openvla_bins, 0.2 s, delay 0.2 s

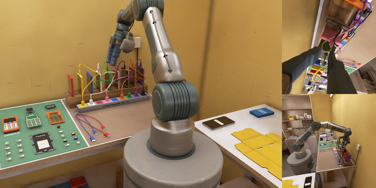R -155 -165 1461, -29 94 18, 55 32 -77, 24. Base. Camera 622, 3 -92 -39

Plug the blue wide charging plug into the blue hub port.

129 122 114 119 140 129 67 128 128 128
